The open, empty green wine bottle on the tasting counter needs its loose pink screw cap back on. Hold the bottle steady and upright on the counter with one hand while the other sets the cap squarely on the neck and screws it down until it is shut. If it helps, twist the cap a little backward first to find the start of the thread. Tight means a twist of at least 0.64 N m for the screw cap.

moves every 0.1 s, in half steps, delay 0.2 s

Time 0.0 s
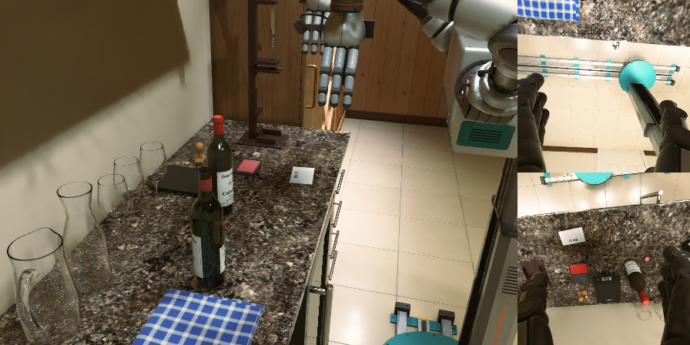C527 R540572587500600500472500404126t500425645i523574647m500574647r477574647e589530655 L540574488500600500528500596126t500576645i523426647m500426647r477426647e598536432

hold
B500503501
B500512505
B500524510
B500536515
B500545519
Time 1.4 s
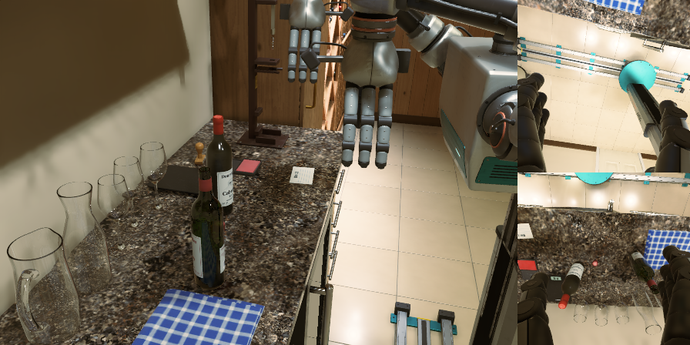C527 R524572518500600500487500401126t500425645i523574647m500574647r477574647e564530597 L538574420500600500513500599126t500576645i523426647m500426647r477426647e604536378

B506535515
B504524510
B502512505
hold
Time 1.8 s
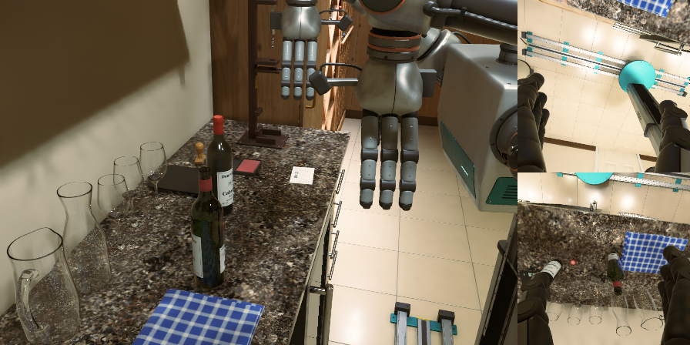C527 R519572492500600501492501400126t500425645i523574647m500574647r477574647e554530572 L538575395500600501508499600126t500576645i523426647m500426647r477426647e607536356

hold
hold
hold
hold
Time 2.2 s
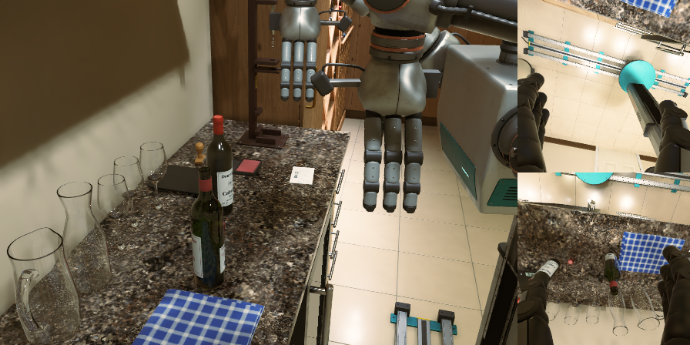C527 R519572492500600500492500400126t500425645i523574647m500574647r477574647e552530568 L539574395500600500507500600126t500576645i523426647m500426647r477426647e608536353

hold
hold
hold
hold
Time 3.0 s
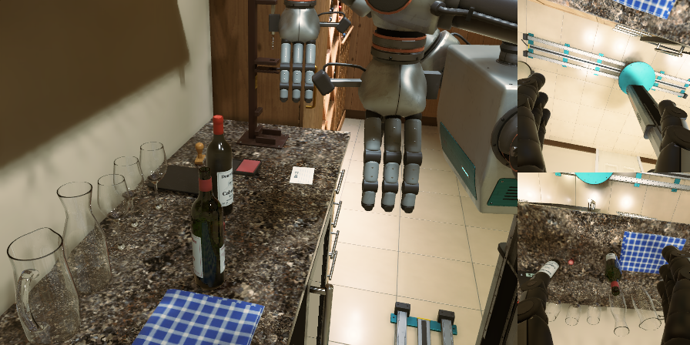C527 R518574492500600500491500400125t500427645i523571647m500571647r477571647e552530569 L538575396497600501508499600126t500573645i523429647m500429647r477429647e608537352

R471566544502516501500t500507499i500489499m500489499r500489499 L490538535513508528500t500492502i500504501m500504501r500504501
R466570548502520501500t500506500i500489500m500489500r500489500e491524538 L486540540514508531500t500499500i500502500m500502500r500502500
R466570548501520503500t500506500i500488500m500488500r500488500e492524536 L483542541514510531500t500495502i500503501m500503501r500503501
R465570546501518503500t500507500i500487500m500487500r500487500e490528535 L481544540514510531500t500486503i500507502m500507502r500507502
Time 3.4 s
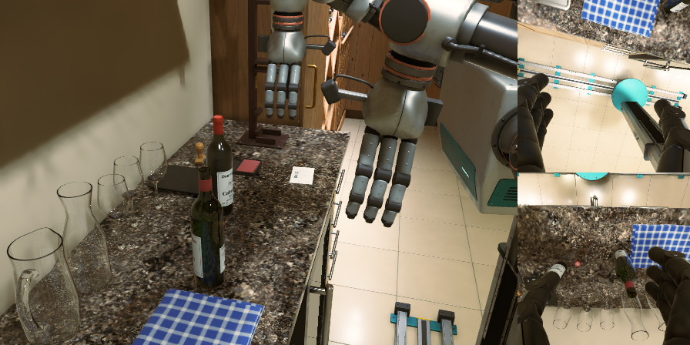C527 R512586500499600501480501402099t500439645i523556646m500556646r477556646e549535576 L536582402479597510514493599119t500568646i523432647m500432647r477432647e610547346

R464570543501518503500t500508500i500488500m500488500r500488500e490530531 L476546542514510531500t500499500i500500499m500500499r500500499
R464572543501520503500t500509499i500488500m500488500r500488500e491532529 L473546545515512529500t500494501i500504501m500504501r500504501
R464574543502520501500t500510499i500488500m500488500r500488500e490534526 L469546547515512529500t500508497i500496498m500496498r500496498
R464572543502518501500t500510500i500495500m500495500r500495500e490534522 L466548550514512531500i500497499m500497499r500497499
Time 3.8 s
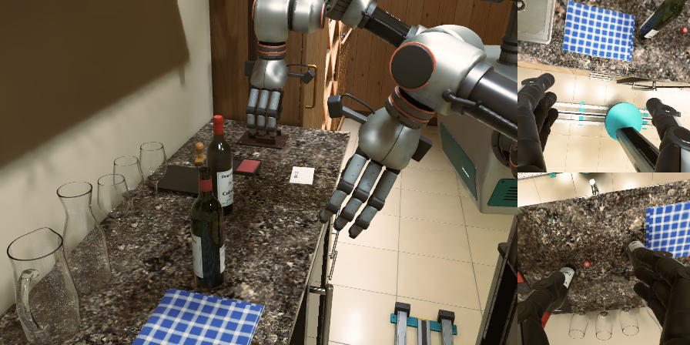C527 R504604512498600503463502407076t500447645i523541647m500541647r477541647e547543585 L530594413456586525526486596109t500562647i523436648m500436648r477436648e607571340

R466574539501518503500t500511500i500495500m500495500r500495500e489536519 L465548552514510531500
R465576537501518503500t500511500i500496500m500496500r500496500e490536517 L464548554514510531500
R465576537503518504500t500512500 L460550557514512531500e480588510
R466578535503518504500t500503500 L455552558514512531500e478588514
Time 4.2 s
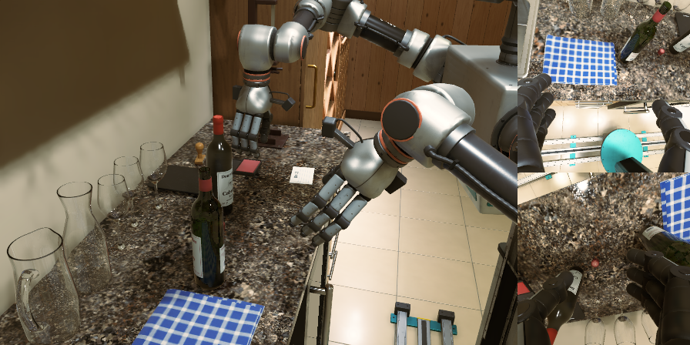C527 R497619520498600504452503412059t500456645i523534647m500534647r477534647e545549588 L523602424442573536536483592117t500568645i523434647m500434647r477434647e603586339

R467578533501518503500t500514498i500492499m500492499r500492499 L452550561514510531500e472594522
R467578533501518503500t500503500i500499500m500499500r500499500 L450550565514510531500e470606532
R467578533503516504500t500508499i500497500m500497500r500497500 L449550567512510530500e471614544
R467578533503516504500t500499500i500503500m500503500r500503500 L448550568512508532500
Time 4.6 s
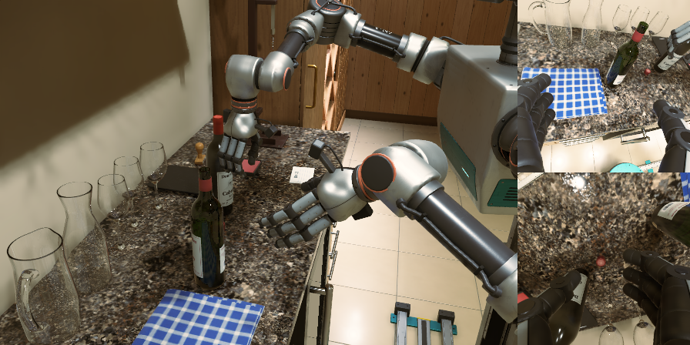C527 R489636527498600506440503420044t500466644i523528646m500528646r477528646e542558590 L513613438431553549548484586117t500568645i523433647m500433647r477433647e597606342

R467578533500518504500i500503500m500503500r500503500 L447548570512508532500
R468578536500516504500 L448548573512508532500
R469576538502516505500 L449546576510506531500
R469574538500516504500e494542499 L449546576510504531500
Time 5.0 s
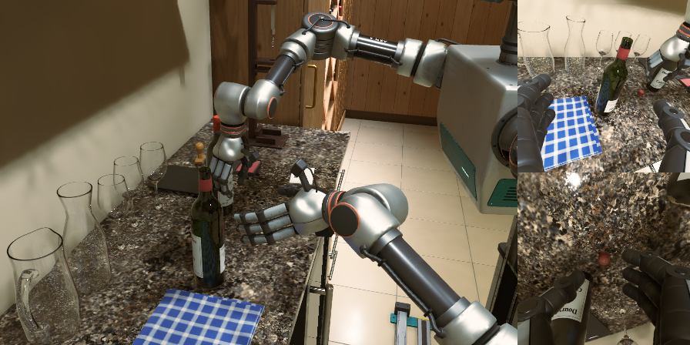C527 R482654535497600507430503429044t500468644i523530646m500530646r477530646e540568590 L501623454425531559558488580117t500569645i523433647m500433647r477433647e591631354

R471570539500516504500e497538501 L453542573511502529500
R475560535499514506500e498534504 L460536567508502526500
R483542527500510504500 L470528550504500520500
R490524517 L481518531503500512500
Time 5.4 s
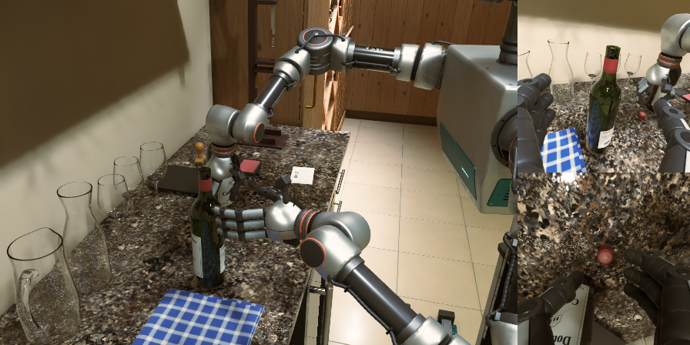C527 R475670544495600509421502438045t500468644i523531646m500531646r477531646e538578590 L491631471423508563563496578117t500569645i523433647m500433647r477433647e587649370

R497512507499502502500 L491510514501500507500
hold
hold
hold
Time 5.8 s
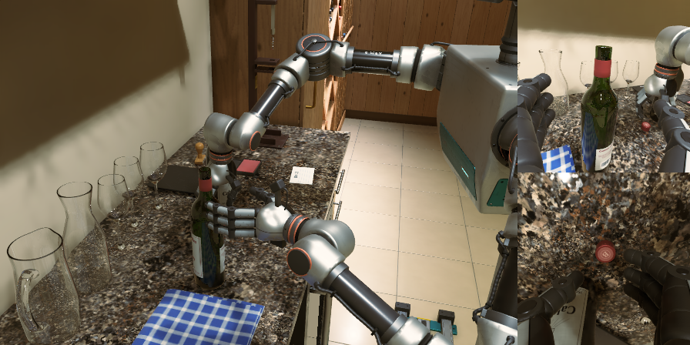C527 R473675547494599508419500441045t500467644i523531646m500531646r477531646e538583591 L487634477423500563563500577117t500569645i523433647m500433647r477433647e584655378

hold
L500502500
L500502500
L500502500
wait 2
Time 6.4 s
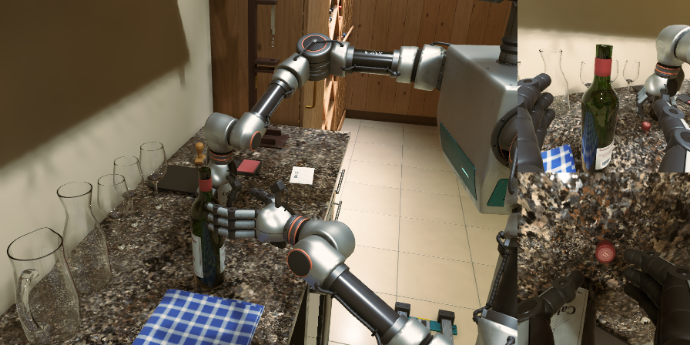C527 R473675547494599508419500441045t500467644i523531646m500531646r477531646e538583591 L487634477422500563563500578117t500569645i523433647m500433647r477433647e585655378

hold
R498510499
R498524499
R499538497
R499546497
R499544497
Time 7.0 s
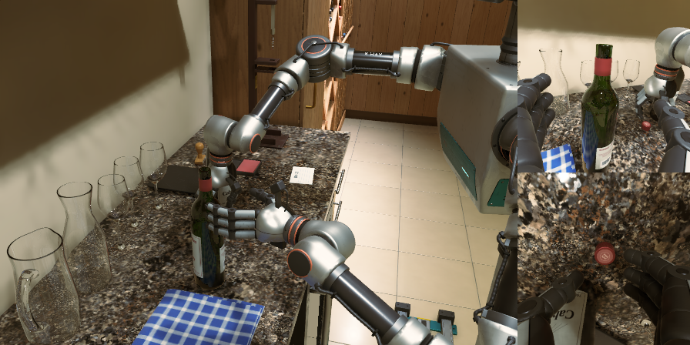C527 R473678547494599508419500441045t500467644i523531646m500531646r477531646e538584590 L487634477422500563563500578117t500569645i523433647m500433647r477433647e585655379

R498534499501500503500
R500524500
R502514501
R500508500
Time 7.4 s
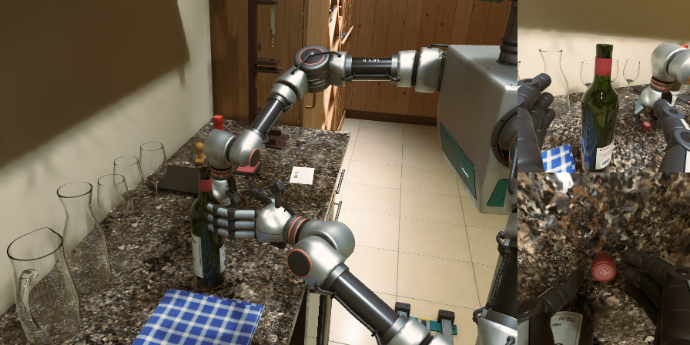C527 R473687547494599509419500441045t500467644i523531646m500531646r477531646e538591588 L487634477422500563563500578117t500569645i523433647m500433647r477433647e585655379

hold
hold
hold
R503500499t500504500i500495500m500495500r500495500 L491510505t500494500i500505500m500505500r500505500
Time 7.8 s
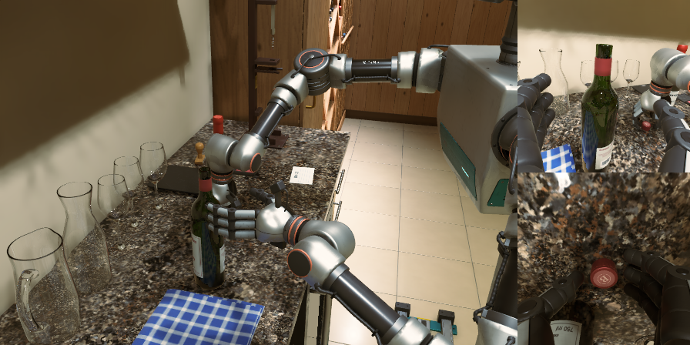C527 R473689547493599509419500441045t500467644i523531646m500531646r477531646e538592588 L487634477422500563563500578117t500569645i523433647m500433647r477433647e585655379

Rt500510500i500489500m500489500r500489500 L481522513
Rt500511500i500488500m500488500r500488500 L468540525
R500500500t500505500i500498500m500498500r500498500 L456556532i500504500m500504500r500504500e477516540
Rt500503500i500499500m500499500r500499500 L449560538t500499500i500504500m500504500r500504500
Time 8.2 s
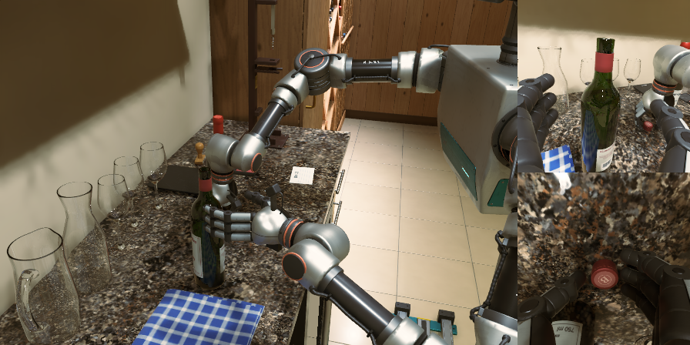C527 R473689546493599509419500441034t500472644i523525646m500525646r477525646e538592588 L484638479423500563563500577108t500564645i523438647m500438647r477438647e583655380

Rt500506498i500498499m500497499r500498499 L448560540t500498500i500504500m500504500r500504500
Rt500509497i500495498m500494498r500495498 L452552537501500498500t500497500i500504500m500504500r500504500
R500498500i500496499r500496499 L455540534t500496500i500505500m500504500r500504500
R501490498t500508498i500496499m500492498r500496499 L458526533m500505500r500505500
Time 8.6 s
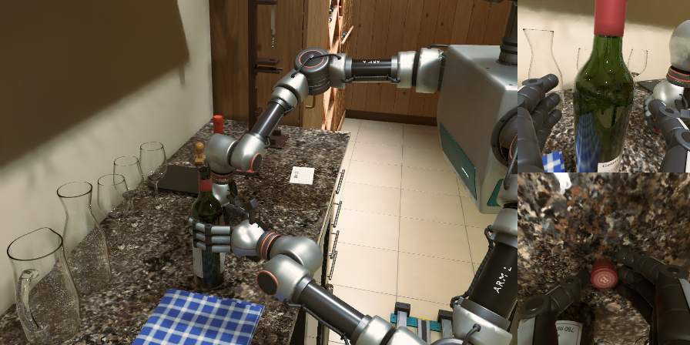C527 R473689547493599509419500441028t500477644i523521646m500523647r477521646e538592588 L473651488423500563563500577102t500562645i523442647m500442647r477442647e576657389

R500480496498498499500e498482499 L462514529t500497500i500505500m500505500r500505500
R498458490498496499500t500506499m500491498 L473508520t500497500i500505500m500505500r500505500
R497436483500492500500i500498500m500490498r500498500 L482506514t500496500i500505500m500505500r500505500
R497420472500488500500m500489497 Lt500496500i500505500m500505500r500505500
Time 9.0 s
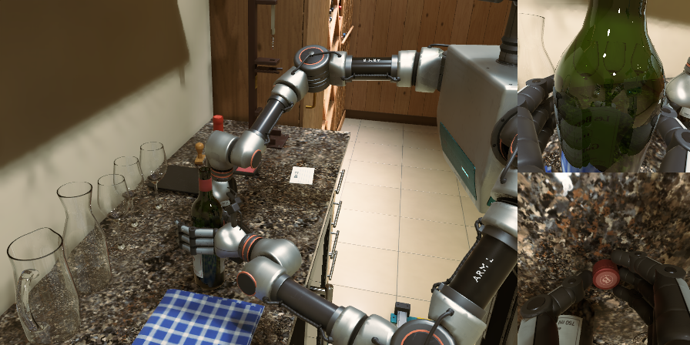C527 R473686546493599508420499440026t500479643i523517645m500524647r477517645e538590588 L464656495423500563563500577094t500558645i523447647m500447647r477447647e567655396

R495412463498484499500t500507498 Lt500496500i500505500m500505500r500505500
R494410457498482499500e499450484 Lt500496500i500505500m500505500r500505500
R494410457500482500500e498448477 L500500500t500495500i500505500m500505500r500505500
R494410457500480500500e498456477 Lt500495500i500505500m500505500r500505500
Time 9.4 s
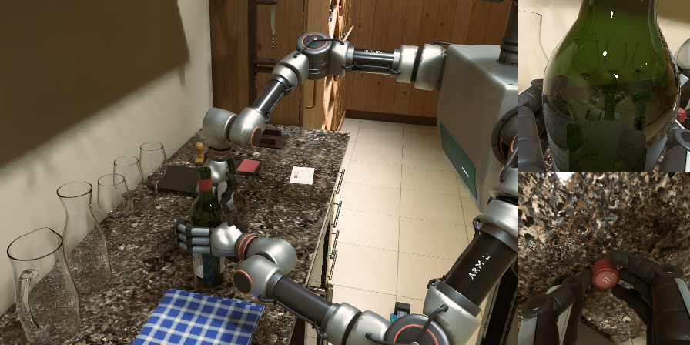C527 R472668539492599506426499432026t500479644i523515645m500524647r477515645e538581588 L463657496423500563563499577084t500555645i523453647m500453647r477453647e565655398

R493410459498480499500e499460478 Lt500495500i500505500m500505500r500505500
R494408462498480499500e500458476 Lt500495500i500505500m500505500r500505500
R495406463500480500500e503456475 Lt500495500i500505500m500505500r500505500
R495406464500482500500e504458473 Lt500495500i500505500m500505500r500505500
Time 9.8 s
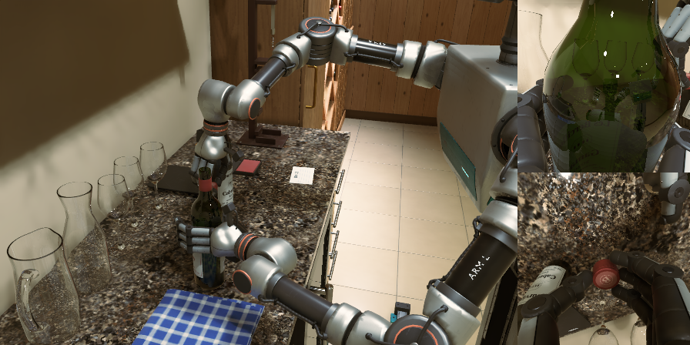C527 R470647530491599504438498422026t500479644i523515645m500524647r477515645e537571584 L463657496423500563563499577074t500550645i523458647m500458647r477458647e565655398

R496406465500482500500e506460474 Lt500496500i500505500m500505500r500505500
R496406465498482499500e506462472 Lt500496500i500505500m500505500r500505500
R498408462498480499500e505464465 Lt500496500i500505500m500505500r500505500
R501414454500480500500e507468461 Lt500495500i500505500m500505500r500505500
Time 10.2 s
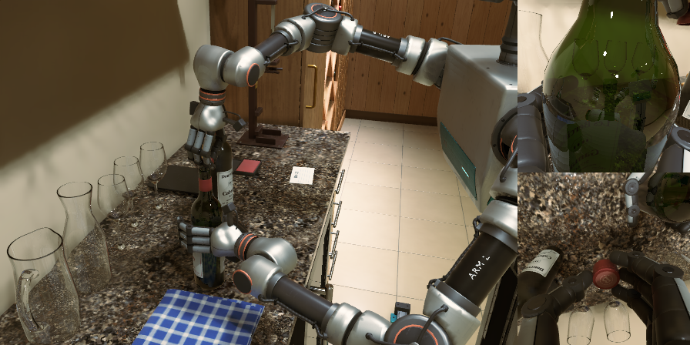C527 R469626522490599503450497414026t500479644i523515645m500524647r477515645e538561578 L463657496423500563563499577064t500545645i523464647m500464647r477464647e565655398

R504424444499480502500e504472453 Lt500495500i500505500m500505500r500505500
R505444432499478502500e502482444 Lt500495500i500505500m500505500r500505500
R506468421499476502500e499494436 Lt500495500i500505500m500505500r500505500
R506496417500478500500e499506431 Lt500495500i500505500m500505500r500505500
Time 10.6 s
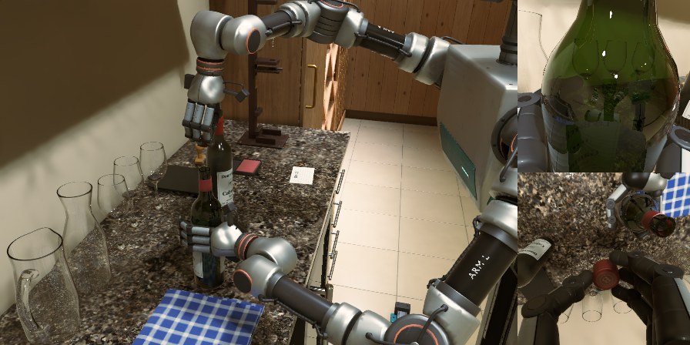C527 R470607508489599500466496406026t500479644i523515645m500524647r477515645e540553566 L463657496423500563563499577053t500540645i523470647m500470647r477470647e565655398

R507516419500482500500 Lt500495500i500505500m500505500r500505500
R506520441499488502500 Lt500495500i500505500m500505500r500505500
R503516466499494502500 Lt500495500i500505500m500505500r500505500
R500510485 Lt500494500i500505500m500505500r500505500
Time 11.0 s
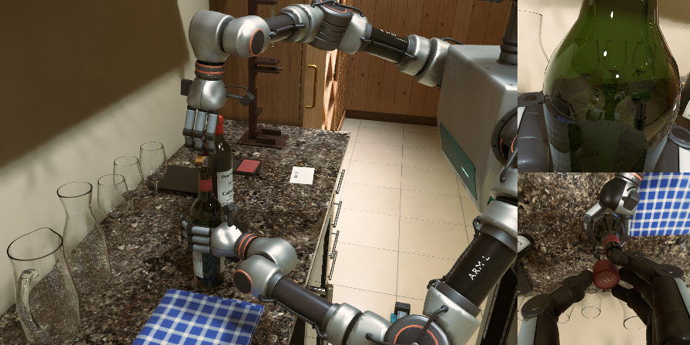C527 R471608493489599498479496402026t500479644i523515645m500524647r477515645e539555554 L463657496423500563563499577043t500536645i523475647m500475647r477475647e565655398

R500502496497498501500 Lt500494500i500505500m500505500r500505500
R500500500 Lt500499500i500501500m500501500r500501500
R499500502500500500500 Lt500487496i500506498m500506498r500506498
Lt500474490i500512495m500512495r500512495
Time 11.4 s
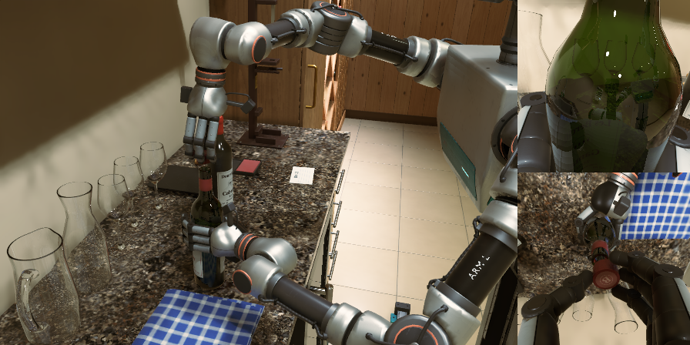C527 R471609489489599497481495402026t500479644i523515645m500524647r477515645e539556551 L463657496423500563563500577034t500531645i523480647m500479647r477479647e565655398

Ri500499500m500488497r500499500 Lt500466485i500517493m500517493r500517493
Lt500470487i500514495
R502500501 Lt500472488i500511497m500511497r500511497
Li500508498m500509498
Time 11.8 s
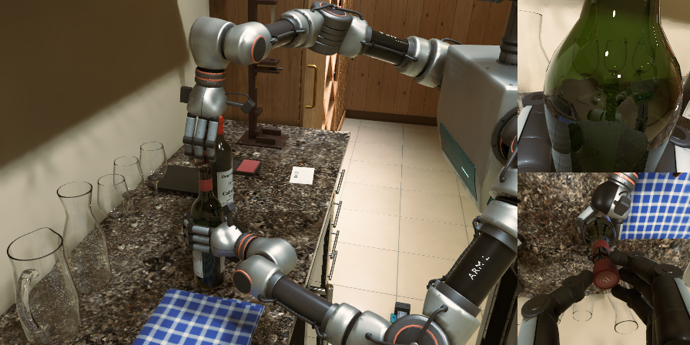C527 R471609489489599497481495402026t500479644i523515645m500524647r477515645e539556551 L463657496423500563563499577021t500525643i523486643m500486643r477486643e565655398

L502498501
hold
hold
hold
R501506503
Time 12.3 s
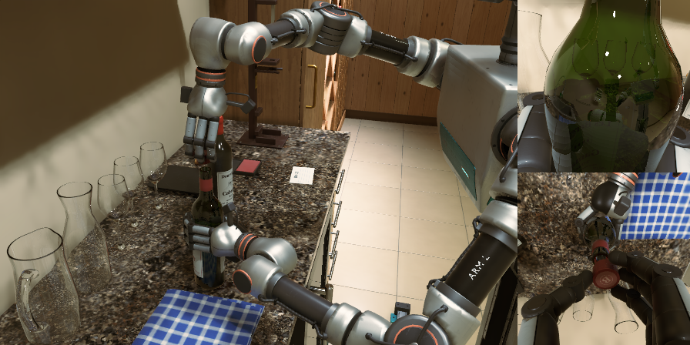C527 R471609490489599497481495402026t500479644i523514645m500524647r477514645e539556552 L463657496423500563563500577022t500525643i523486643m500486643r477485643e565655398

R503512504501500498500
R503518504
R503520504499500497500
R503520504
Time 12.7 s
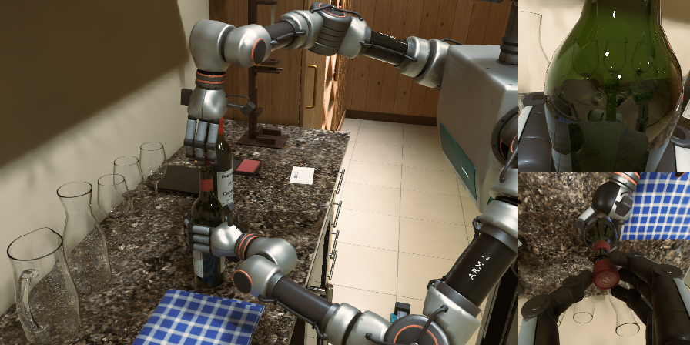C527 R471611490489599498481496402026t500479644i523514645m500524647r477514645e539557552 L463657496423500563563500577022t500525643i523486643m500486643r477485643e565655398

R501518503
R500516500
R500514500
R500512500
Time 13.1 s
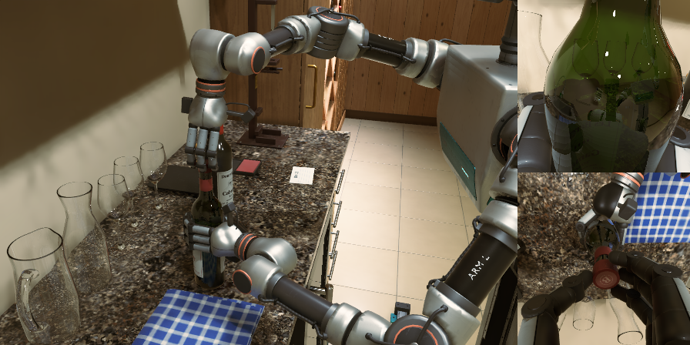C527 R472615490491600497481495402026t500479644i523514645m500524647r477514645e538559553 L463657496423500563563500577022t500525643i523486643m500486643r477485643e565655398

R502510501e499496497
Re501494498
hold
R500502500
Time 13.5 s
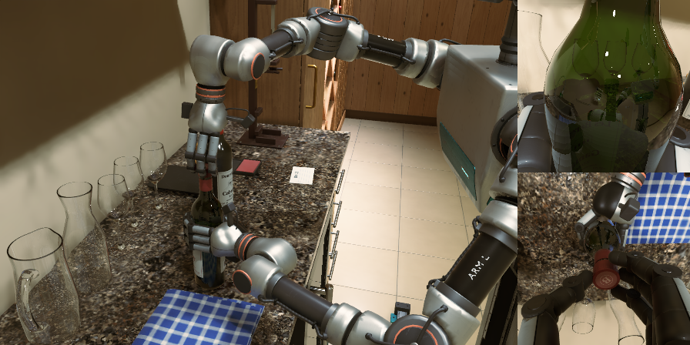C527 R472618490490600497481495402026t500479644i523514645m500524647r477514645e538560553 L463657496423500563563499577022t500525643i523486643m500486643r477485643e565655398

hold
R500502500500504500500
R501502498500520500500
R503502499500542500500
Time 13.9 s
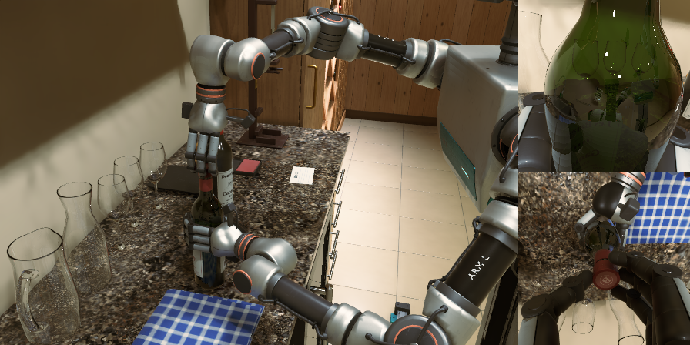C527 R472618490490599497481495402026t500479644i523514645m500524647r477514645e538560553 L463657496423500563563499577022t500525643i523486643m500486643r477485643e565655398

R501502498500566500500
R502502496500584500500e505490471
R502502496500592500500
R502502496501594498500
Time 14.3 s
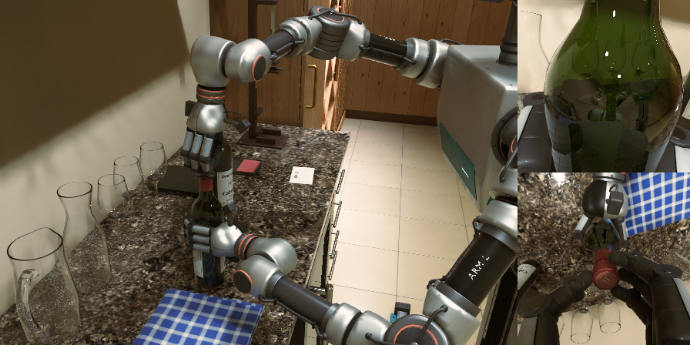C527 R472618490490600501445495417026t500479644i523514645m500524647r477514645e538559552 L463657496423500563563500577022t500525643i523486643m500486643r477485643e565655398

R500502496501592498500e509500458
R499502497498592499500 Lt500472487i500508499m500508499r500509498
R499502497496592498500
R499502497496592498500e507506466
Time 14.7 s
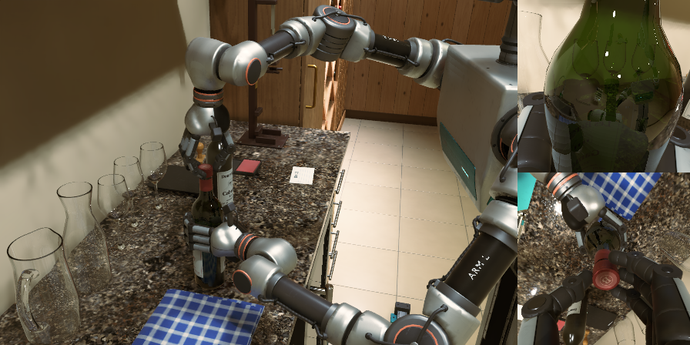C527 R472618490494600507404496473026t500479644i523514645m500524647r477514645e539558544 L463657496423500563563499577022t500525643i523486643m500486643r477485643e565655398

R498502499496592498500 Lm500510497
R497502496496592498500t500506499m500487496
R496502498496592500500
R498502499497590501500e506496492 Li500510497m500509498
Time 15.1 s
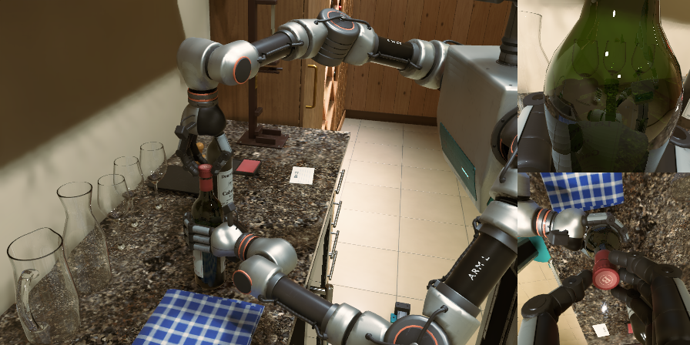C527 R471618489500600506410497543026t500479644i523514645m500524647r477514645e541559537 L463657496423500563563499577022t500525643i523485644m500485644r477485643e565655398

R500502500496590503500
R498502499496592503500
R497502501496592503500
R497502501496588503500
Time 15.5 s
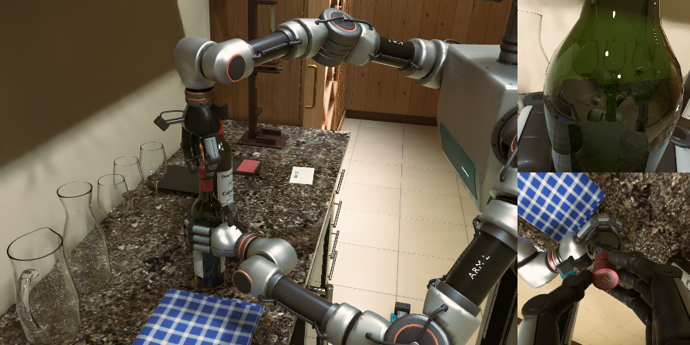C527 R471618489501600503459498591026t500479645i523514645m500523646r477514645e541559535 L463657496423500564564499577022t500525643i523485644m500485644r477485643e565654398

R498502499496572503500
R500502500499550502500
R500502500499526502500
hold
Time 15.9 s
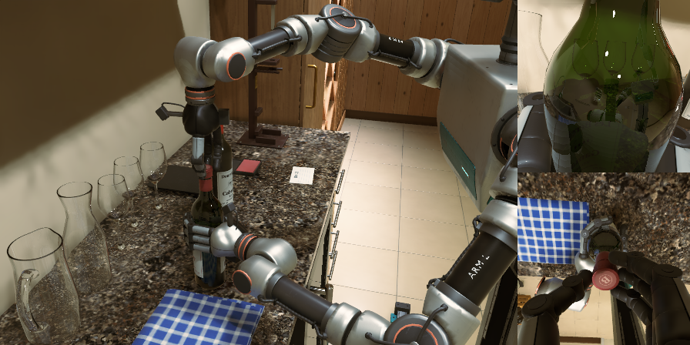C527 R471618489500600500518500598026t500479645i523514645m500523646r477514645e541557537 L463657496423500564564499577022t500525643i523486644m500485644r477485643e565654398

R500502500500500500500
hold
R500500500500500500500
hold
hold
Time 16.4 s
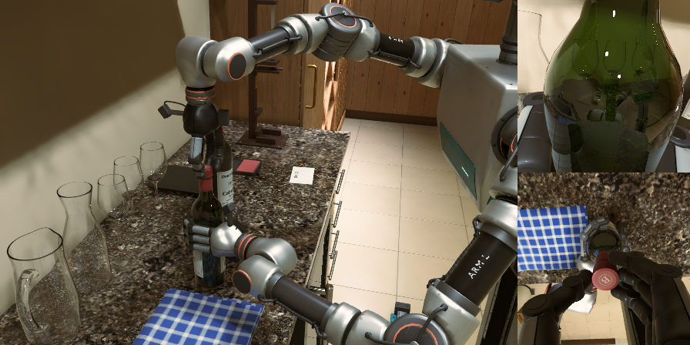C527 R470618489500600500525500597026t500479645i523514645m500523646r477514645e541556538 L463657496423500564564499577022t500525643i523486644m500485644r477485643e564654398

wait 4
Rt500508498m500488497
Rm500489497
R500500500500504500500t500504499m500495499
R501502498500508500500t500499500m500499500
Ri500501500m500501500r500501500
R501502498500498500500t500498500i500502500m500501500r500502500
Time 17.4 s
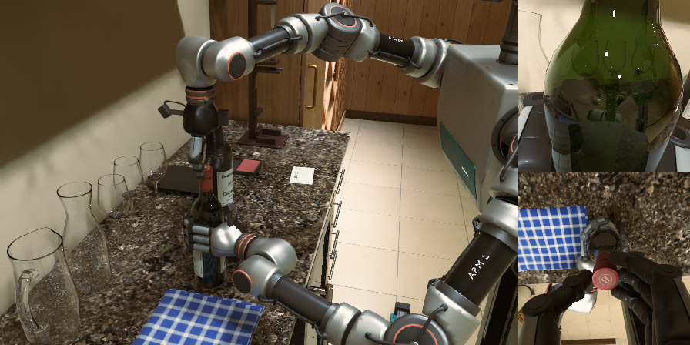C527 R470618489500600500526500596026t500479645i523514645m500523647r477514645e541556538 L463657496423500564564499577022t500525643i523486644m500485644r477485643e565654398

R501502498500484500500t500497500i500503500m500502500r500503500
R501500498500470500500t500496500i500504500m500503500r500504500
R500500500500452500500t500494500i500509501m500505500r500509501
R502500501500430500500i500509501m500505499r500509501
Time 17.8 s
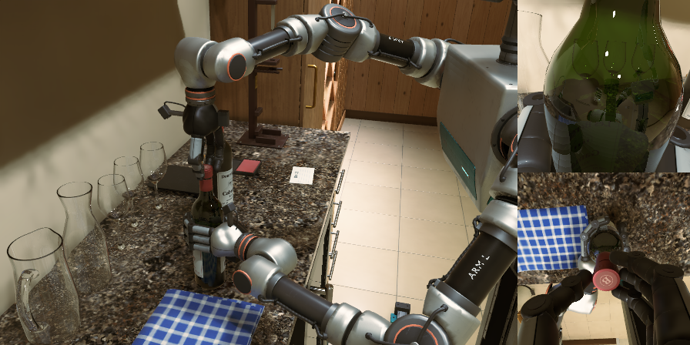C527 R470618489500600500520500598032t500476645i523516645m500526647r477516645e541557537 L463657496423500563563499577022t500525643i523486644m500485644r477485643e565655398

R504500500500414500500i500508501m500502499r500508501e498502510
R504498500500408500500i500505501m500499500r500505501
R504498500500408500500m500497500
R504500502500408500500e498504514
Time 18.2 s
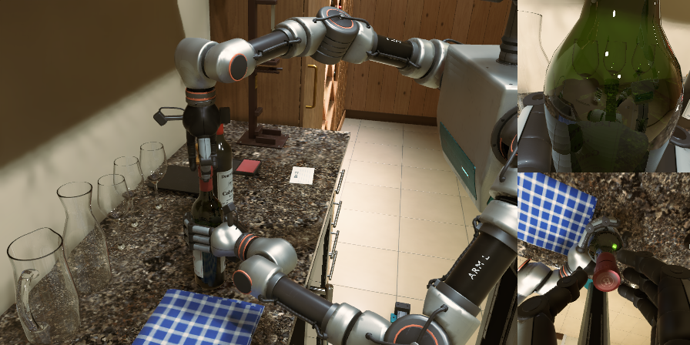C527 R471619489500600500473500596041t500472645i523524646m500531646r477524646e541558539 L463657496423500563563499577022t500525643i523486644m500485644r477485643e565655398

R505502504500406500500m500498500
R505500504500406500500
R502500505500406500500e494508513
R499500506500406500500
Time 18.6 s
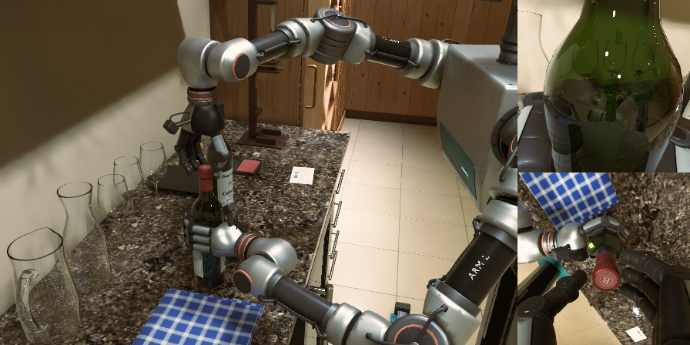C527 R472619489500600500411500546039t500471645i523527646m500528646r477527646e539560543 L463657496423500563563499577022t500525643i523486644m500485644r477485643e565655398

R500500504500408500500
R497502505500408500500e495508502 L500498500500500500500
R496502505500406500500
R495500502500406500500
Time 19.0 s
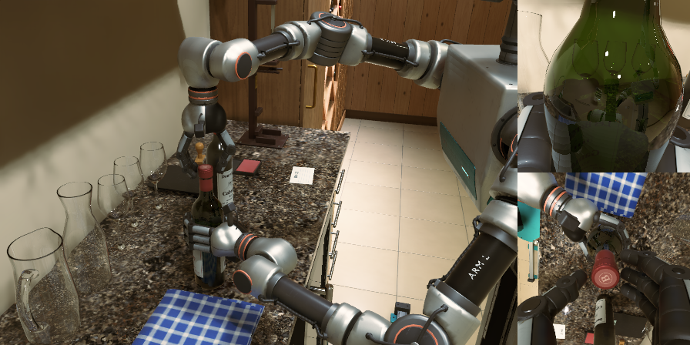C527 R472619490500600500403500476038t500471645i523527646m500528646r477527646e538562545 L463657496423500563563499577022t500525643i523486644m500485644r477485643e565655398

R493500501500406500500
R494500499500406500500e499508488
R495500497500408500500
R495500496500412500500
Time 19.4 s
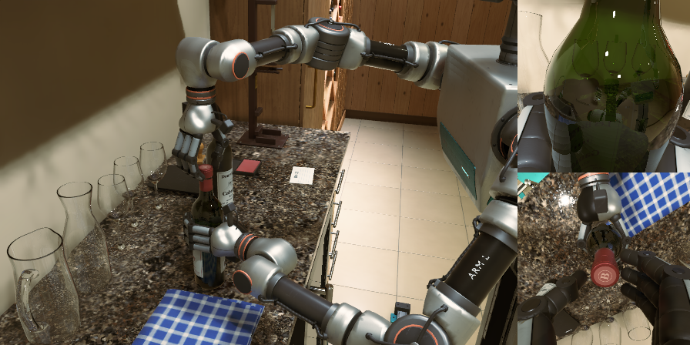C527 R470619491500600500444500417038t500471645i523527646m500528646r477527646e538565544 L463657496423500563563499577022t500525643i523486644m500485644r477485643e565655398

R495500496502430501500
R497500496502454501500
R498500499500474500500
R500500500
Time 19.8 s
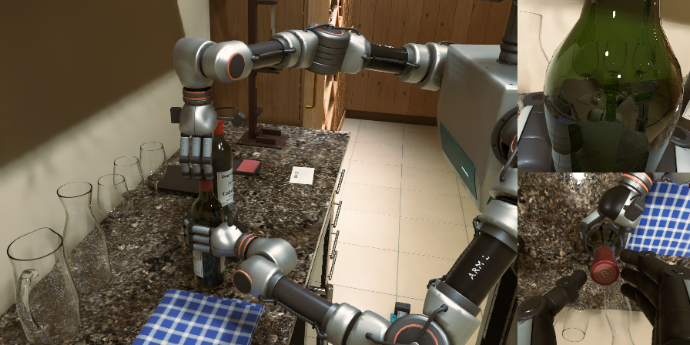C527 R469619490500600500495500400038t500471645i523527646m500528646r477527646e538567542 L463657496423500563563499577022t500525643i523486644m500485644r477485643e565655398

hold
hold
Rt500503500i500497500m500497500r500497500
R502498501t500505500i500495500m500495500r500495500
Lt500471487r500508499
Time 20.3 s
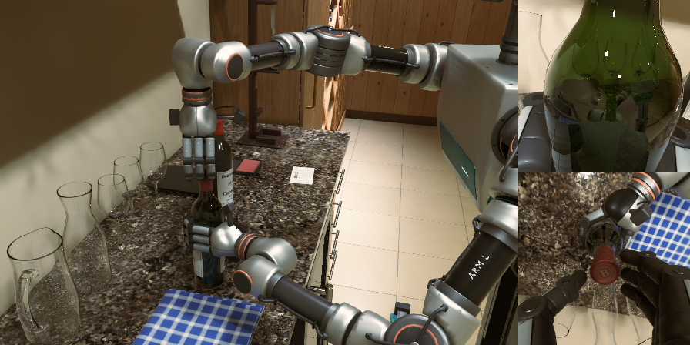C527 R469619490500600500507500400038t500471645i523527646m500528646r477527646e538568541 L463657496423500563563499577022t500525643i523486644m500485644r477485643e565655398

Rt500505500i500495500m500496500r500495500
Rt500505500i500495500m500495500r500495500
Rt500505500i500495500m500501500r500495500 Li500508499r500510498
Rt500505500i500495500m500501500r500495500
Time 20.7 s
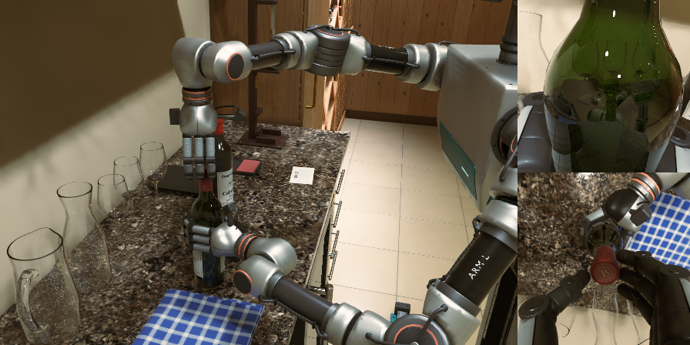C527 R469619490500600500506500400029t500476645i523522646m500523647r477522646e538567541 L463657496423500563563499577022t500525643i523486644m500485644r477484644e565655398

Rt500499500i500499500r500495500
Rt500499500i500500499r500495500 Li500510497
Rr500495500
Rr500495500
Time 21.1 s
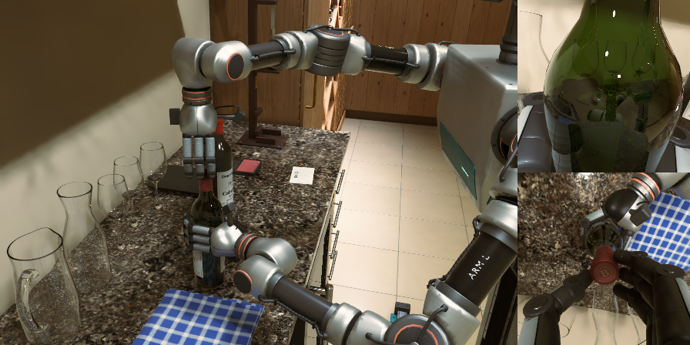C527 R469619490500600500506500400027t500479645i523519647m500524647r477517646e538567541 L463657496423500563563499577022t500525643i523484644m500485644r477484644e565655398

Rr500495500
Ri500501500r500495500
Rr500495500
Rr500495500
